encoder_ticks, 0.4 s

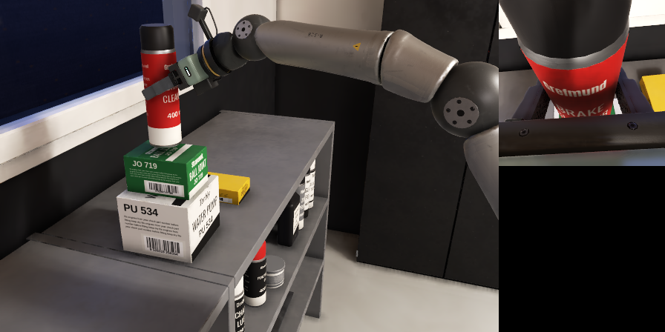R joints 0 27 -20 61 -144 -35 -32, 786 -114 669, 88 0 -47, 0 -100 0, 63. Torso joints 498. Camera 317 641 877, 32 -86 -39, -94 -35 0
2050,2357,1825,2747,415,1650,1689,63,498

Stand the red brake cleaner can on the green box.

2051,2353,1830,2767,422,1665,1676,57,498
